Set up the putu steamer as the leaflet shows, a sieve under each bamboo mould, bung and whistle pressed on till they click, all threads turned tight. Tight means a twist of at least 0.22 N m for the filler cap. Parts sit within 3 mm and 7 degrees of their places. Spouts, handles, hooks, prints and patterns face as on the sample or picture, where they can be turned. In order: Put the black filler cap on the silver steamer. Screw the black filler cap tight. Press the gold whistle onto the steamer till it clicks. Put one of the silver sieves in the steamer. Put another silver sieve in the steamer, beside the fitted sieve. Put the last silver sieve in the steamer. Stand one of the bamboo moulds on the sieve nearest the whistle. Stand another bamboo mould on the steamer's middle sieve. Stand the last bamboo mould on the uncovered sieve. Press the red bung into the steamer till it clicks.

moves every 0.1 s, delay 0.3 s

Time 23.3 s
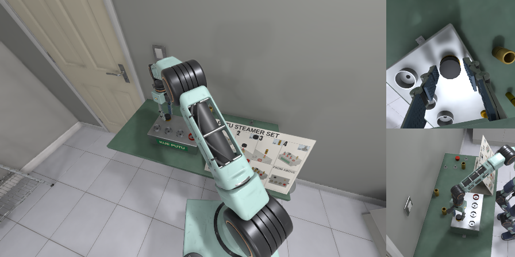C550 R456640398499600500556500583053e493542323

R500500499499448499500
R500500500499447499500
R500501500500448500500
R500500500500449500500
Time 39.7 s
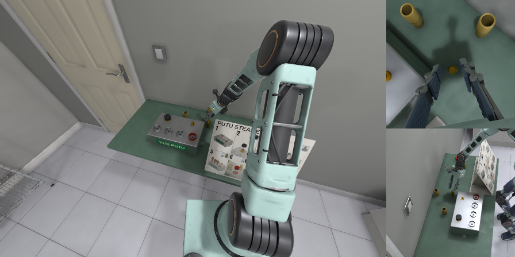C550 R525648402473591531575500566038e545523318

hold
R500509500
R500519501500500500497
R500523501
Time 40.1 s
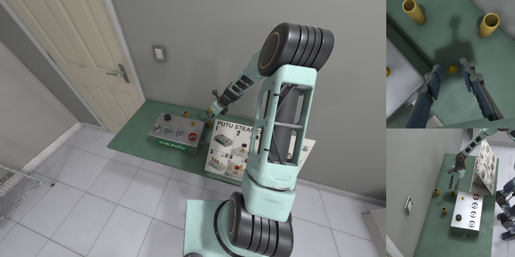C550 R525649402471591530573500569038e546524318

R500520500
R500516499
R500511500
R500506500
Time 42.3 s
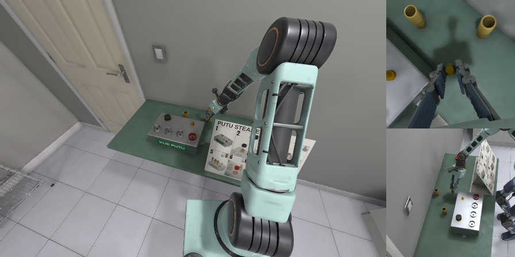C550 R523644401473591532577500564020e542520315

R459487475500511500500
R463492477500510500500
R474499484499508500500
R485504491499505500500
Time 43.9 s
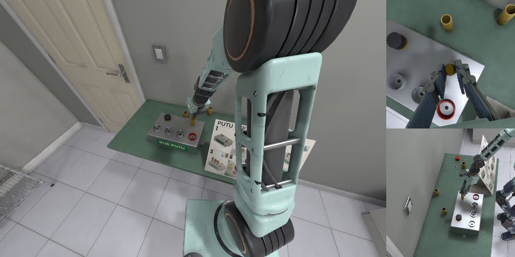C550 R497630385483591538591500541020e521507295

R500506500
R500505500
R500505500
R500505500
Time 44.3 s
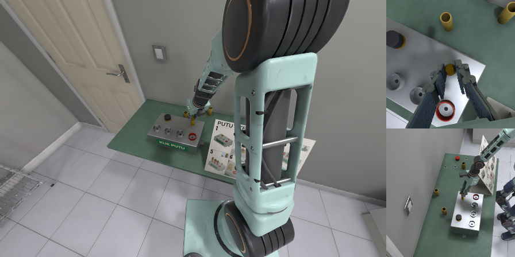C550 R497633385483591538591500541020e520508296

R500505500
R500505500
R500508500
R500510500
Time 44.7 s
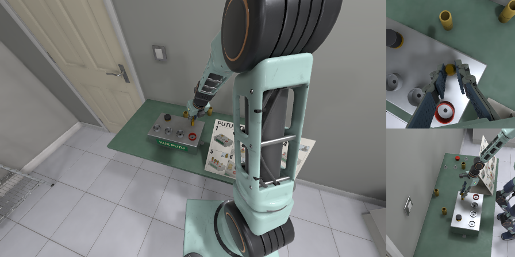C550 R497635385483591538591500541020e520509298

R499511500
R499513500
R499515500
R499516500
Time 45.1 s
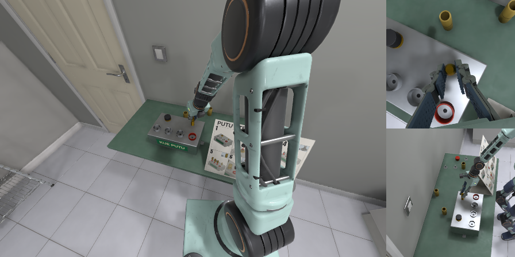C550 R497635386483591538591500541020e521509299

hold
hold
R499510500e502503505
R499505500
R499501500
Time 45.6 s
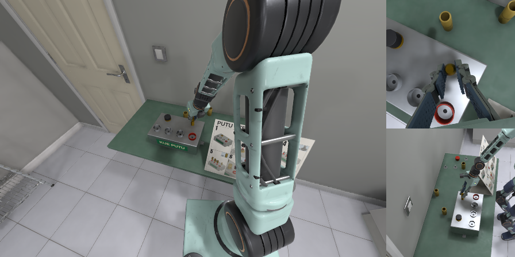C550 R497635386482590539591500540020e521509299

R499499500
R500498500
hold
hold
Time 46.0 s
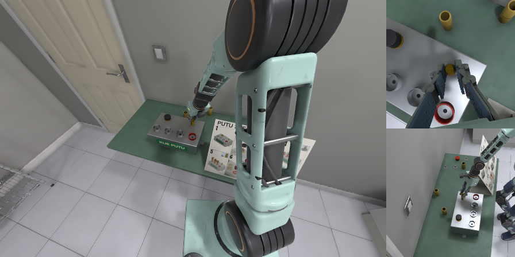C550 R497635385483591538591500541020e522509298

R500500500500500500500
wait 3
R500500500500500500513
hold
hold
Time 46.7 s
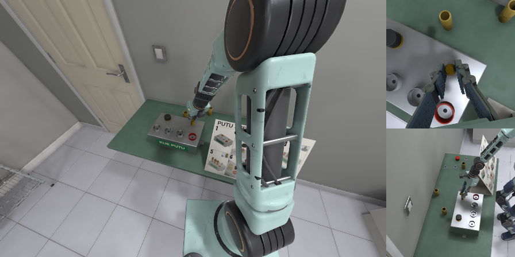C550 R497635385483591538591500541020e522509298

hold
R500494499
R500479500500501500500
R504467501500503500500
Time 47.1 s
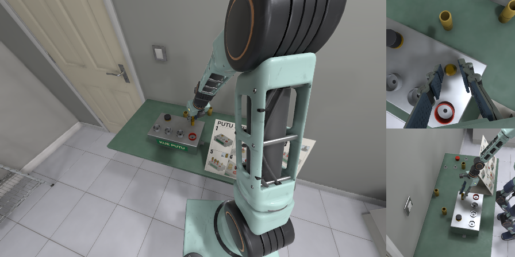C550 R497635385483591538591500541034e522509298

R515464504500506500500
R528475507500509500500
R540496510500511500500
R548512511500512500500
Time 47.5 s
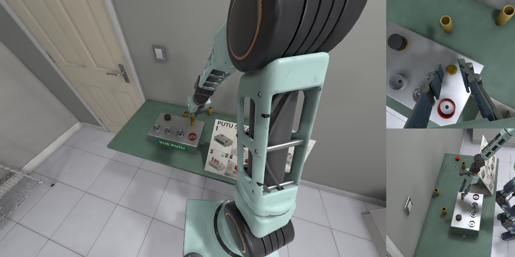C550 R498627385483591538592500539034e521506292

R550519511500512500500
R549518511500511500500
R549518511500511499500
R549518511500512499500
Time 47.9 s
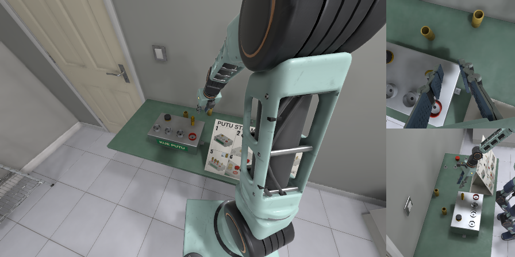C550 R514623389489591540597501524034e524505291

R549518510500512500500
R550518507500512500500
R551518502500512499500
R550517497500512499500
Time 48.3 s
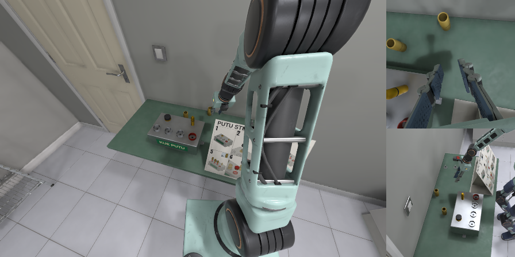C550 R535631394496591541600501507034e528509300

R550517494500512500500e521508510
R550518492500512500500e523508510
R550517492500512499500e521509510
R549517492500512499500e520510510
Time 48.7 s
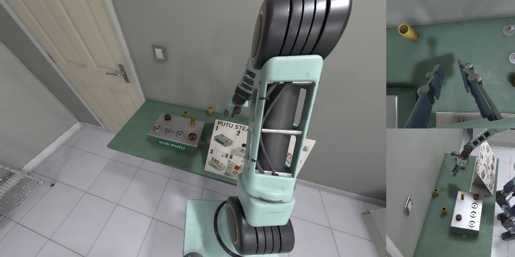C550 R557638395504591541599501489034e534513307

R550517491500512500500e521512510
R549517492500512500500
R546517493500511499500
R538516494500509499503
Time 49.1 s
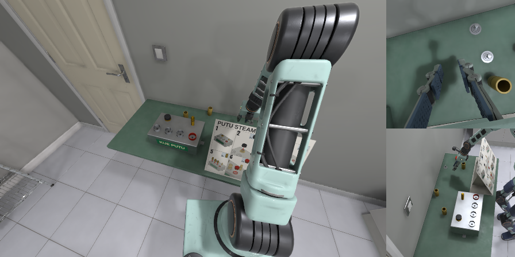C550 R579646392511591539596500471034e544517311

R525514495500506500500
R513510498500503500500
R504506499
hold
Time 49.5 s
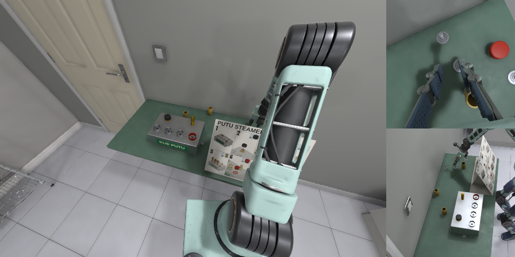C550 R598653389517591537590501456035e553523316

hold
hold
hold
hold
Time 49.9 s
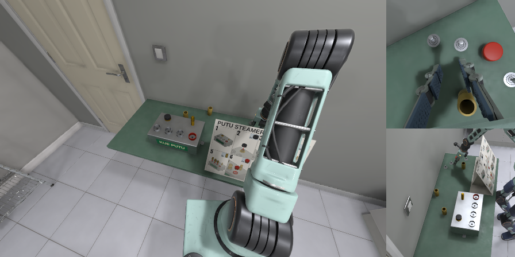C550 R602656388518591536589501454037e555525317

R510500506
R520501512
R528502516
R528503517501500499492
R522509514
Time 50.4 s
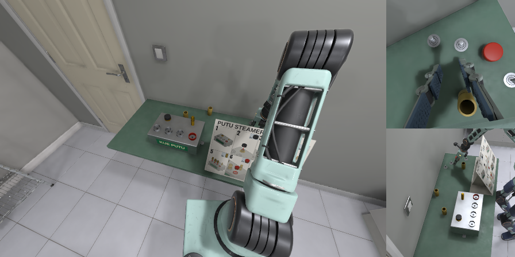C550 R603656389518591536589501454037e556526318

R513516509500500500487
R505516504
R502512501
R500506500
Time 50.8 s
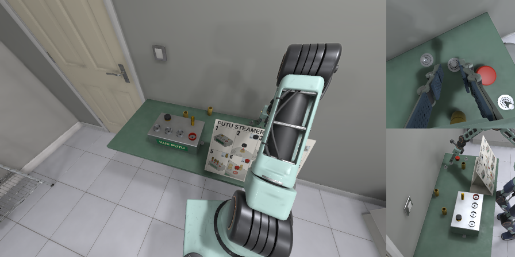C550 R614658396519591537589500454029e561533322

hold
R500500500
R500500500501500500477
R500500500
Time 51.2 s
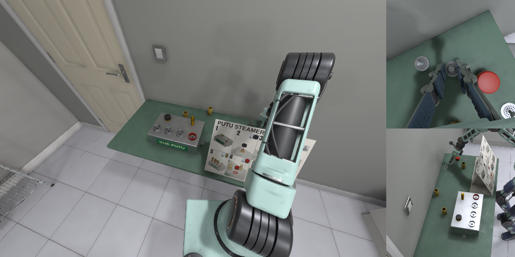C550 R616664397518591536589501454023e563537324

R500500500500500500500
hold
hold
hold
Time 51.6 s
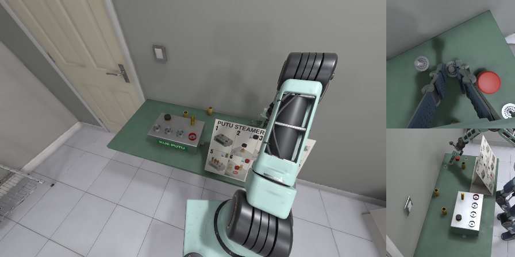C550 R616664397518591537589501454017e564537324

hold
hold
R491484500500498500500
R480469500500495500500
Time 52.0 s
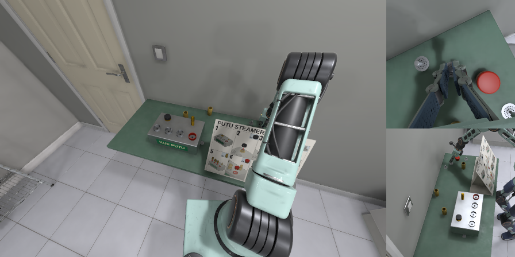C550 R616664397518591537589501454010e564537324

R468462500500493500500
R461465501500491500500e478472482
R456467502499490500500e478474481
R454467502499489500500e477476481
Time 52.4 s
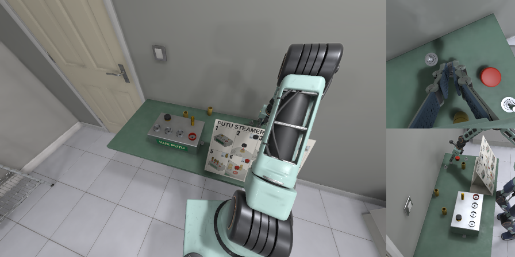C550 R610655397517591538591501458010e560532322

R453469501500489501500e477479481
R454469501500489501500e478480481
R454469501500489500500e479482480
R453469502499489500500e480484480
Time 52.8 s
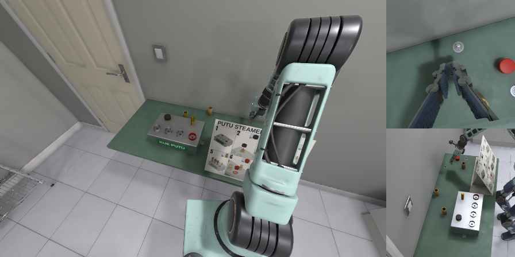C550 R590640397511591540596500473010e550520313

R453469502499489501500
R454469502500489501500
R454470501500489500500
R452471500500489500500
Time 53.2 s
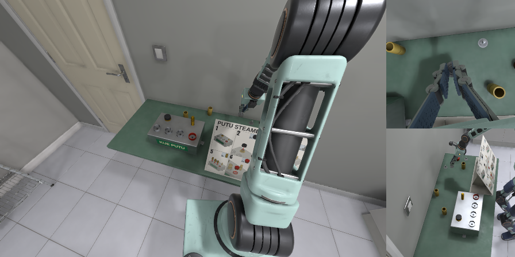C550 R570627398505591541599500489010e541512304

R450474497500489500500
R450480493500488501500
R449488488500488501500
R448495484500488500500
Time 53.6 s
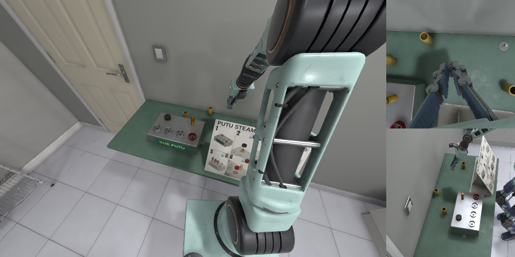C550 R550614398498591541600500506010e534507296

R448503479499488500500
R450509476499489500500
R453513475500489501500
R453514474500489501500
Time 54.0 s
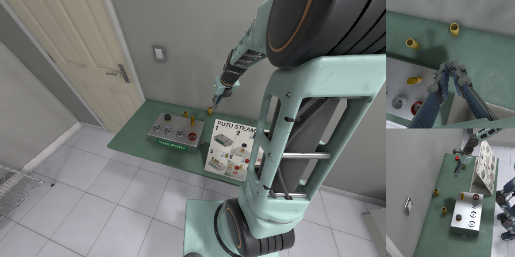C550 R527609392491591541597499524010e530503287

R453514473500489501500
R453515473499489500500
R453516474499489500500
R454519475500490500500
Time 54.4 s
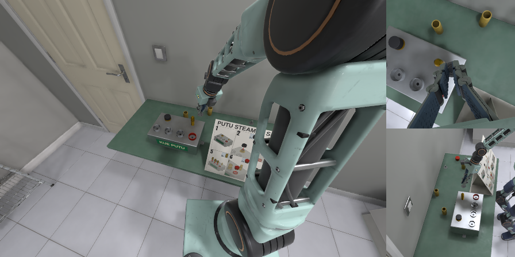C550 R506615380484591538592500539010e527502282

R461525478500491501500
R469530482500492501500
R482528489
R493520496500498500500
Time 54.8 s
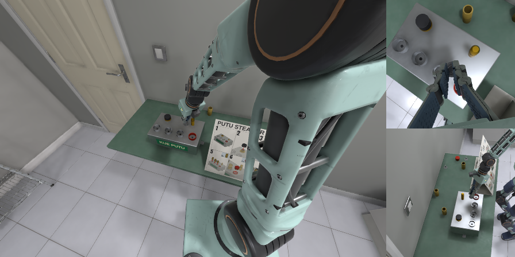C550 R486623369479591535585499553010e523502281

R498510499
hold
hold
hold
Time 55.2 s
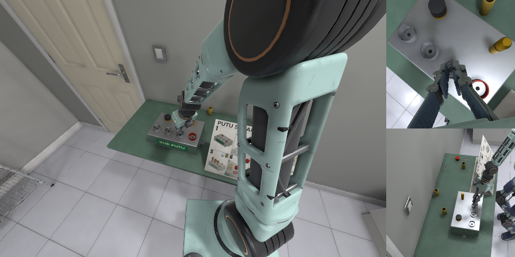C550 R479633365476591534581500558010e520504287

R500500500
R500502500
R500504500499500500500
R500506500
R500506500
R500505500
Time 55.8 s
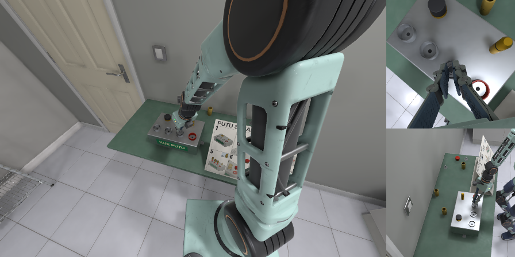C550 R479634365476591534581500558010e520505288

R500505500
R500505500
R501505500
R501505499
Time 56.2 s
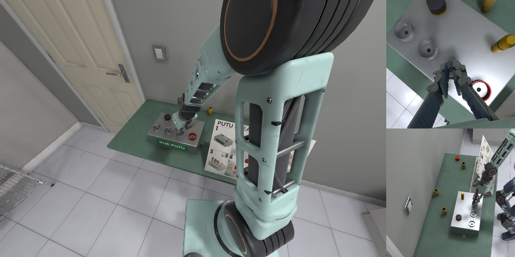C550 R479636365476591533581500558010e519505290

R500505499
hold
hold
R500500500
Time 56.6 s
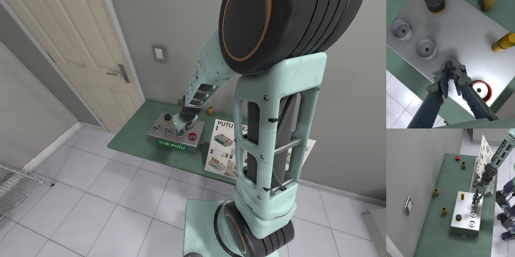C550 R479639365476591533581500558010e519506292

hold
hold
hold
R500500500500500500513
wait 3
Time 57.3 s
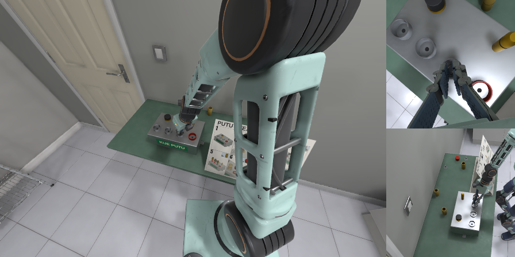C550 R479639365476591533581500558010e519506292

R504496501500501500500
R513485504500504500500
R525478507500508500500
R538480511499512499500
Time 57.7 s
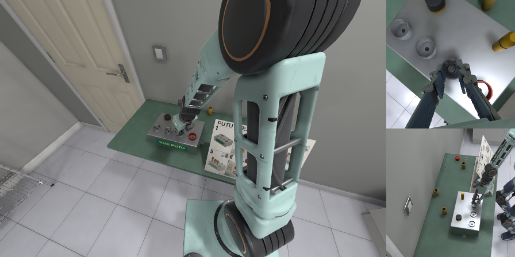C550 R479639365476591533581500558023e519506292

R548485514498515499503
R551487516499516499500
R551488516499516499500
R551488515499516499500
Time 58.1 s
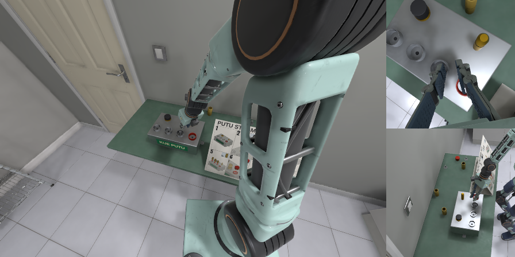C550 R490631368480592535588500548023e522504286

R551488515499516499503
R551487515499516499500
R550488514499516500500
R551488515499516500500
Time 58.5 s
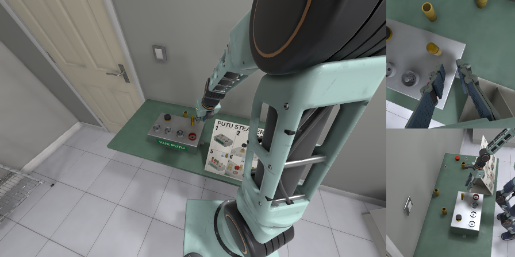C550 R512626375489592537596501526026e525502284

R552490513499516499500
R553494510499516499500
R552500505499516499503
R551510496499517500500e494507516
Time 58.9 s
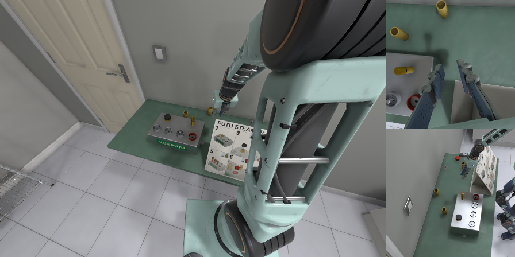C550 R534620381498593537600501503029e527503285

R548518489499517500500e489509519
R546522486499516499500e492510521
R548523485499516499500e497511522
R547524485499516500500e504512523
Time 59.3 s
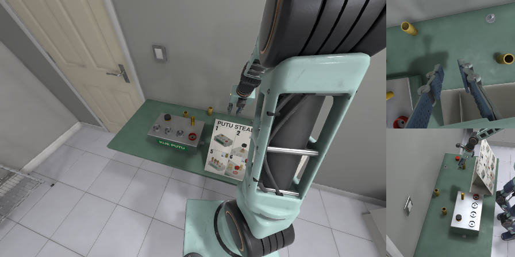C550 R557621383507594534598501478032e527505291

R546523485499516500500
R547523484499516500503
R546523485499515500500
R545523485499515500500
